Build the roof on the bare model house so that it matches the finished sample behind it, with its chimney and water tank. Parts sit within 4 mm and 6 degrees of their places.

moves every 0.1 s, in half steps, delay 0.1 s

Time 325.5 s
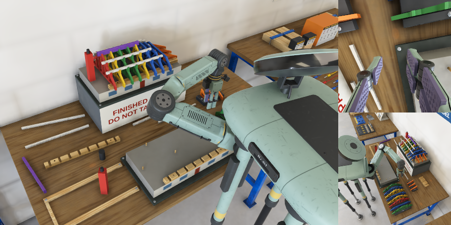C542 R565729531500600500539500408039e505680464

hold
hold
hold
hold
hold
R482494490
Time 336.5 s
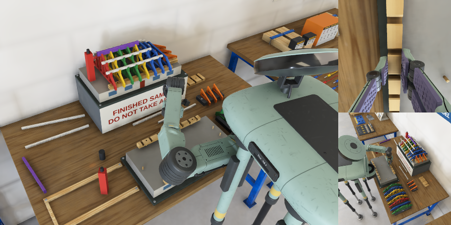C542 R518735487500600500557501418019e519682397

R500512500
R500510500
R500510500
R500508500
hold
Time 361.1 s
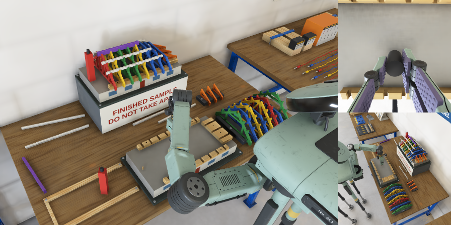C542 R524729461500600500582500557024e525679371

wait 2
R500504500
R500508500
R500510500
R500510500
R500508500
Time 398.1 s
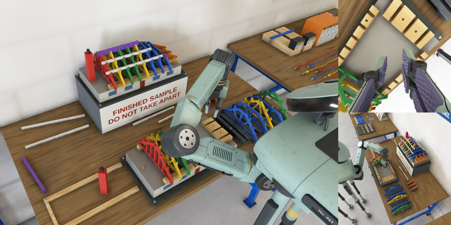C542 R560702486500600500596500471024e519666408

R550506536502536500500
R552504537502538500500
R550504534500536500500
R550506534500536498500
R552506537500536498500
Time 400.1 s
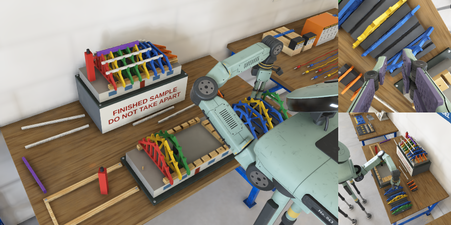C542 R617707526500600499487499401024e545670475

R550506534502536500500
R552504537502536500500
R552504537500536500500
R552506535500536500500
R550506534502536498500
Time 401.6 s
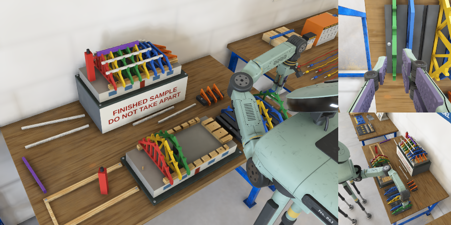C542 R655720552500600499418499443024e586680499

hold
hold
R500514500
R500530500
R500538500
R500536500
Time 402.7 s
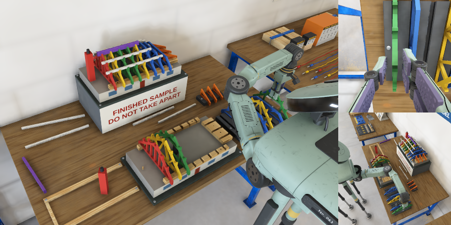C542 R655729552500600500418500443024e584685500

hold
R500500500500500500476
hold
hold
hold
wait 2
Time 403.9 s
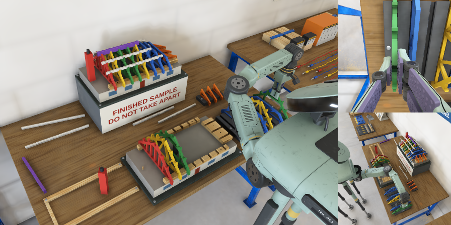C542 R655729552500600500418500443007e584685500

R500470500
R500448498
R498428498
R489410492
R480404486
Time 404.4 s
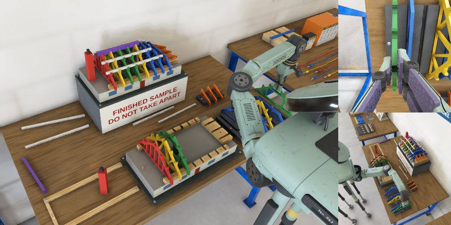C542 R654716552500600500418500443007e585680499

R462408474
R446422463
R430444452500500500500
R419464443
R412482440
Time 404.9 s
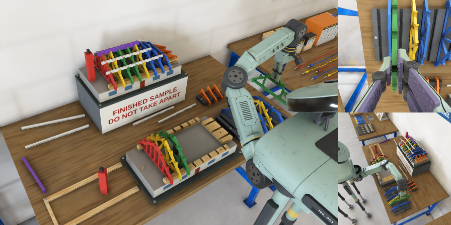C542 R641695542500600501418501443007e576669492

R412496440
R410502438
R408502437e411492436
R408500437e414490428
R410500438e422504432
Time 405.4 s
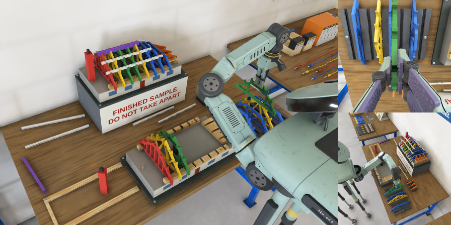C542 R616694525500600501418501443007e550668479

R410502438e424510428
R410502438e430494411
R410502438e436496408
R409502435e440510409
R410502438e448502400
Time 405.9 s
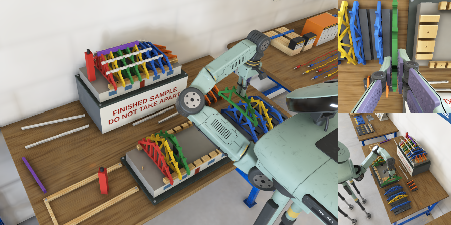C542 R592694508500600501418501443007e530668456

R410502438e458498394
R412500438e467494388
R412500440e474502393
R410500438e483498387
R410500438e494494383
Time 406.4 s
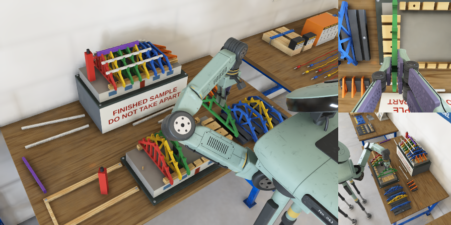C542 R567694491500600501418501443007e519669427

R409500435e501498388
R410500438e506502395
R412504440e513502401
R412508438e523496403
R412518438e522508410
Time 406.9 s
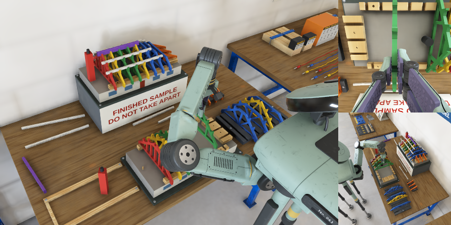C542 R543695474501600500418501443007e519669396

R421530446e524508421
R448552465e515516446
R477566483e502528470
R493558495e495528485
R498538500e495518493
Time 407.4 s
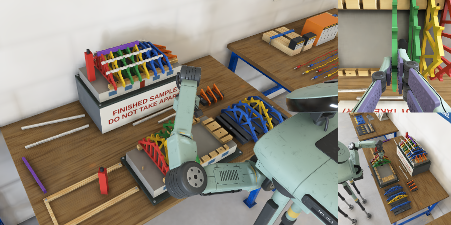C542 R528707463500600500418500443007e524674378

R500520502
hold
R502500500
hold
hold
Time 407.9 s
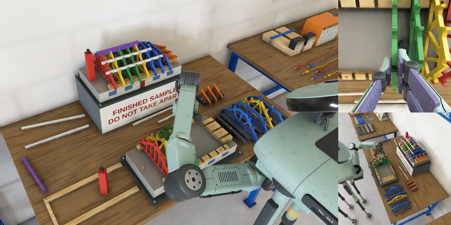C542 R528711464500600500418500443007e523676377

hold
R500502500
R500506500
R500508500
R500510500
R500510500
R500510500
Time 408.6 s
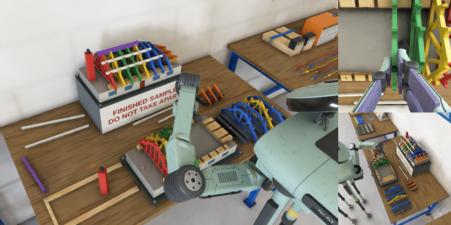C542 R528713464500600500418500443007e523677377

R500510500
R500510500
R500506500
hold
hold
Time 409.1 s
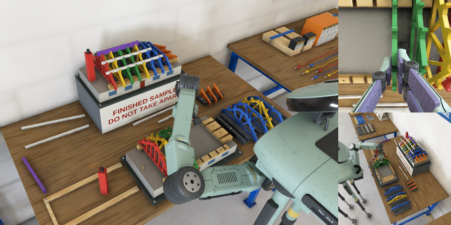C542 R528715463500600500418500443007e522678377

R500500500500500500517
hold
hold
hold
hold
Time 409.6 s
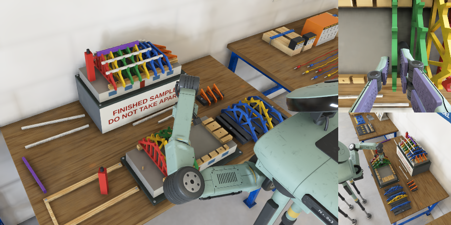C542 R528715463500600500418500443021e522678377

hold
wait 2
R500488500
R500472500
R502450500
R509436506
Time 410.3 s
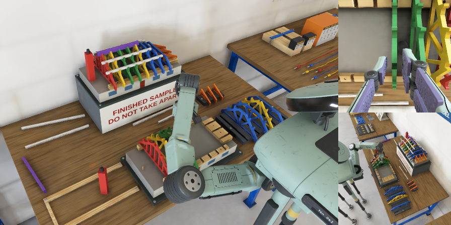C542 R528712463500600500418500443024e523677377

R536442525e506454532
R565460545e505448550
R580484558e500454561
R586502562e498462565
R588510562e489482579
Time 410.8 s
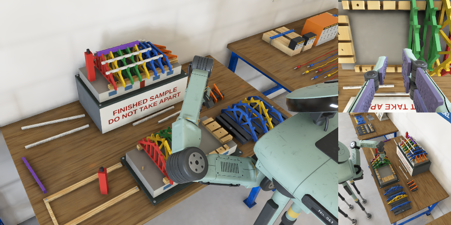C542 R540700472500600500418500443024e524665387

R586512560e483496588
R588512562e483504599
R588512562e492504604
R588512562e497508609
R584510559e506506607
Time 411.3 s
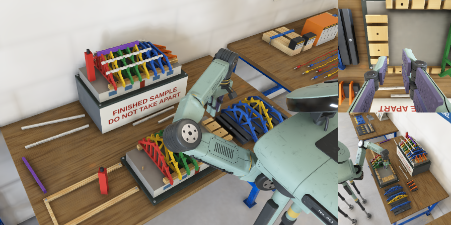C542 R565703489500600500418499443024e521663413

R586510560e513510611
R588512562e521512612
R586512562e531504602
R586510562e537514605
R586510560e546514601
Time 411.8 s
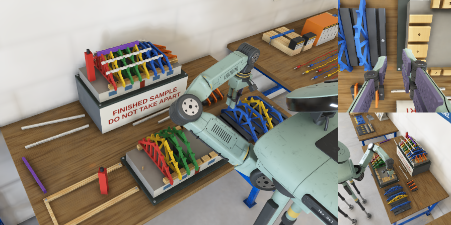C542 R589706506500600499418499443024e526664444

R586512562
R584510561
R586510562e562520588
R588514562e567528586
R582520561
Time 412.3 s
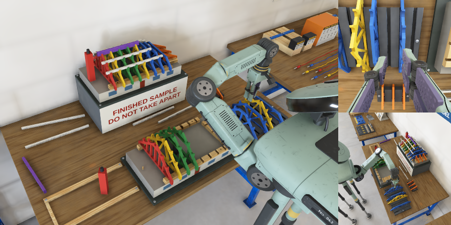C542 R613708523500600499418499443024e542666470

R573530553
R555540541
R531542527
R510534510
R502520502
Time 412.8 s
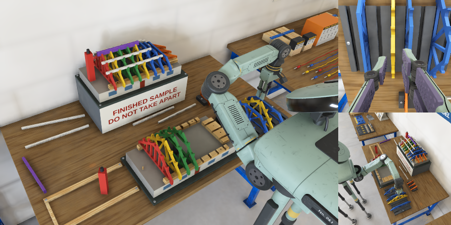C542 R630717535499600499418499443024e557671485

hold
hold
R498500500
hold
hold
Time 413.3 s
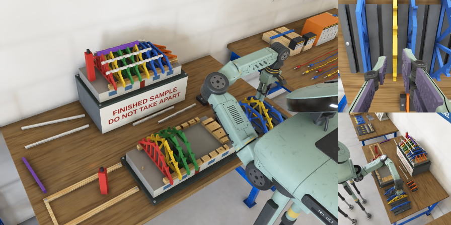C542 R630720535500600500418500443024e556672485

R500514500
R500530500
R498536502
R498536500
R498530500
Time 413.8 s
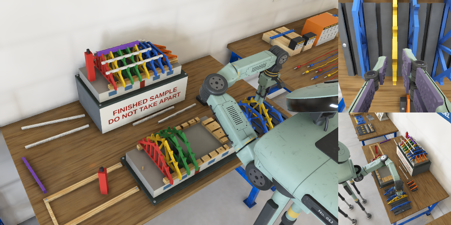C542 R630725535500600500418500443024e556674485

R500520500
R500510500
hold
hold
R500500500500500500476
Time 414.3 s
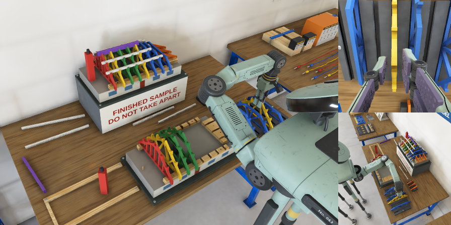C542 R630729535500600500418500443024e555677486

hold
hold
hold
hold
hold
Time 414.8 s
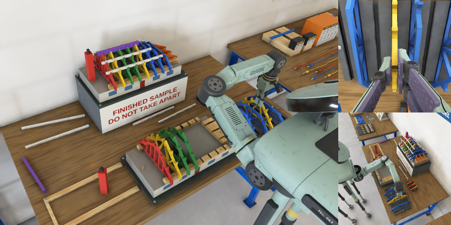C542 R630729535500600500418500443008e555677486

hold
hold
hold
hold
R500486500
R500470500
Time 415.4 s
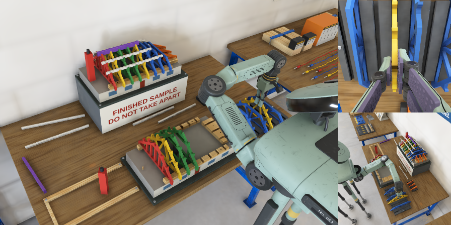C542 R630730535500600500418500443007e555677486

R500448500
R496432497
R487416491
R477406483
R457414469
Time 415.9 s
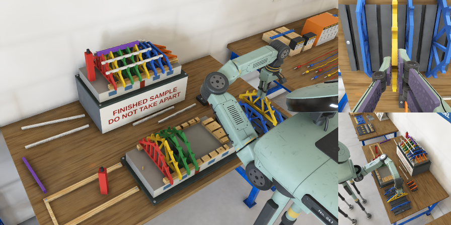C542 R629714535500600500418500443007e556670483

R441430458
R426456449
R417478443
R412494438
R412502438
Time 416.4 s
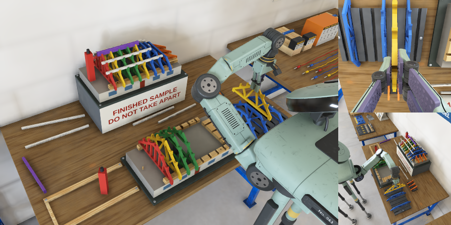C542 R612698523500600501418501443007e543664470

R412506438
R412508438e438522423
R412506440e443524417
R412506438e451512405
R412506438e460504394
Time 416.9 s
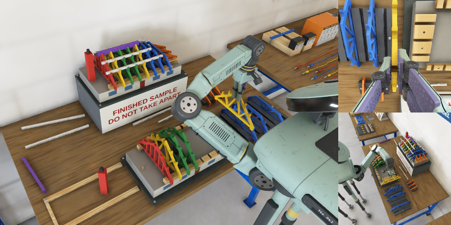C542 R588698506500600501418501443007e525670448

R410506438e468498384
R410506438e476502385
R410506438e486500385
R412506438e493504389
R414506438e501504390
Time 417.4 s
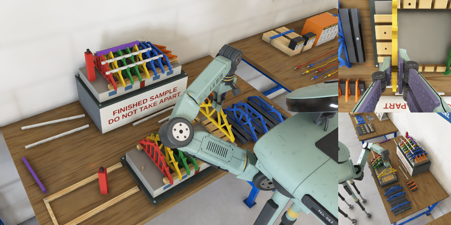C542 R564700489500600501418501443007e517671418

R416510441e510502396
R416518441e520496396
R428528449e516508418
R445536461e512512437
R467538479e515498456
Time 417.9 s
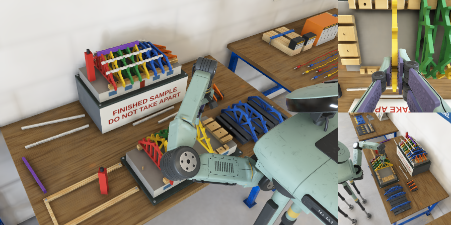C542 R541704472501600501418501443007e520673389

R489534494e510496478
R498520500
hold
hold
hold
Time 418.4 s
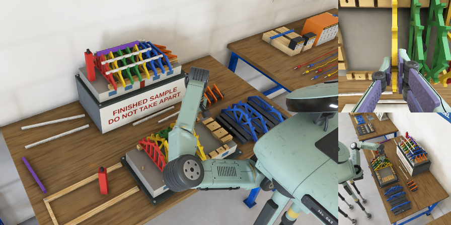C542 R537711470500600500418500443007e522673383

R500504500
R500508500
R500510500
R500510500
R500510500
R500508500
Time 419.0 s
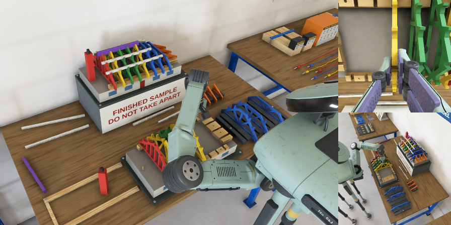C542 R537713470500600500418500443007e521674383

R500510500
R500510500
hold
hold
R500500500500500502516
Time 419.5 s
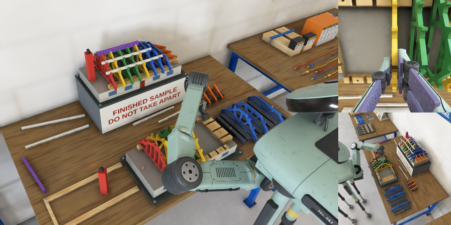C542 R537715470500600500418500443007e521675383

hold
R500500500500500500500
hold
hold
hold
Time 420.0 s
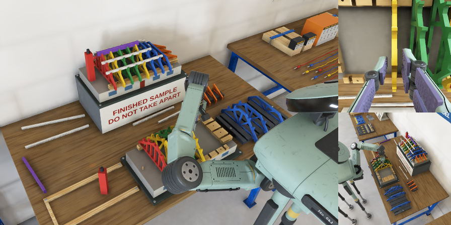C542 R537715470500600500418500443023e521675383

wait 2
R500488500
R502474500
R504454503
R509442508e509466514
R536450525e508456532
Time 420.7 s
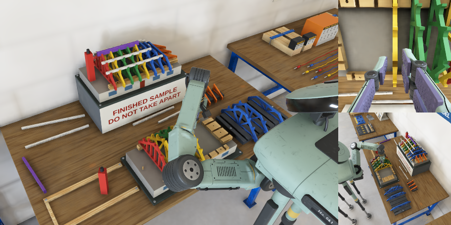C542 R537710470500600500418500443023e522673384

R563468543e504454554
R577488554e503458566
R580506558e493482580
R584516559e486500593
R580518558e485510597
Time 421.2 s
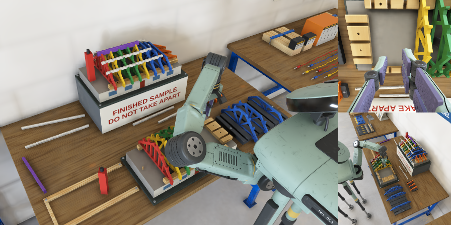C542 R553703481499600500418499443023e522662399

R581518557e491510600
R582520559e495516607
R580520558e504516605
R582522559e517508603
R582520559e520516606
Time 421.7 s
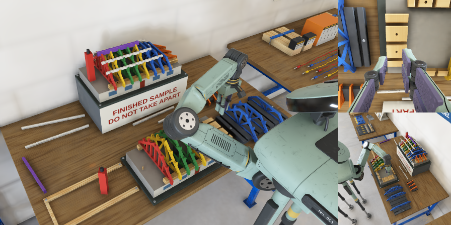C542 R576708497499600499418499443023e521665428

R581520557e527516601
R581526557e535510592
R577532554e535526592
R565538545502500498500e528534577
R548544536
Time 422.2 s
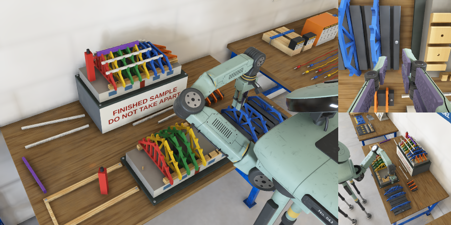C542 R598715513499600499418499443023e530669456

R528538522
R512530511
R503518505
hold
hold
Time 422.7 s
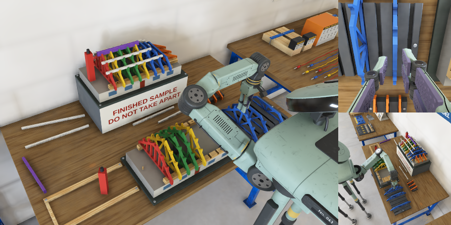C542 R606724518500600500418500443023e534673465

hold
R498520500
R498538500
R500538500
R500528500
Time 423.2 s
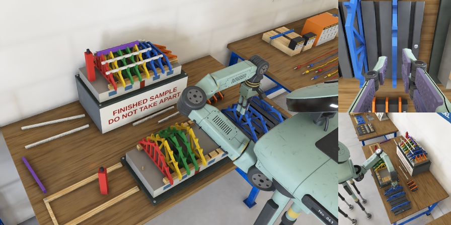C542 R605728518500600500418500443023e533675465

hold
R500504500
R500500500
hold
R500500500500500500476
hold
